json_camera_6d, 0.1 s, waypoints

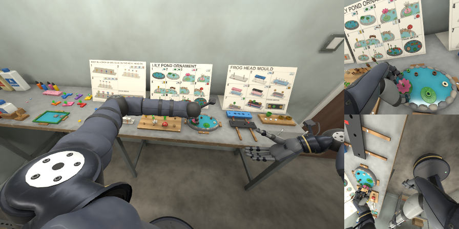R 341 112 499, -92 -23 32, 0 81 59, 96, tips 15 -12 123, 21 106 124, 4 106 125, -13 107 122, -28 104 102. L 140 31 720, 34 63 69, 28 64 -72, 30, tips 15 -15 124, 15 -78 125, 7 -43 74, -10 -40 65, -22 -40 59. Base. Head 35 42. Camera 546, 0 -74 -67
{"right": {"position": [0.341, 0.112, 0.499], "rotation": [0.391, -0.538, 0.747, -0.003, 0.811, 0.586], "gripper": 0.096, "thumb": [0.015, -0.012, 0.123], "index": [0.021, 0.106, 0.124], "middle": [0.004, 0.106, 0.125], "ring": [-0.013, 0.107, 0.122], "little": [-0.028, 0.104, 0.102]}, "left": {"position": [0.140, 0.031, 0.720], "rotation": [0.897, -0.439, -0.044, 0.276, 0.636, -0.720], "gripper": 0.030, "thumb": [0.015, -0.015, 0.124], "index": [0.015, -0.078, 0.125], "middle": [0.007, -0.043, 0.074], "ring": [-0.010, -0.040, 0.065], "little": [-0.022, -0.040, 0.059]}, "base": [0.000, 0.000, 0.000], "head": [0.611, 0.734]}

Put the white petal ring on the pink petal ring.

{"right": {"position": [0.341, 0.111, 0.498], "rotation": [0.391, -0.538, 0.747, -0.003, 0.811, 0.586], "gripper": 0.096, "thumb": [0.015, -0.012, 0.123], "index": [0.021, 0.106, 0.124], "middle": [0.004, 0.106, 0.125], "ring": [-0.013, 0.107, 0.122], "little": [-0.028, 0.104, 0.102]}, "left": {"position": [0.112, 0.014, 0.704], "rotation": [0.897, -0.440, -0.044, 0.276, 0.636, -0.720], "gripper": 0.030, "thumb": [0.014, -0.015, 0.124], "index": [0.015, -0.078, 0.125], "middle": [0.007, -0.043, 0.075], "ring": [-0.010, -0.040, 0.066], "little": [-0.021, -0.039, 0.060]}, "base": [0.000, 0.000, -0.001], "head": [0.605, 0.734]}
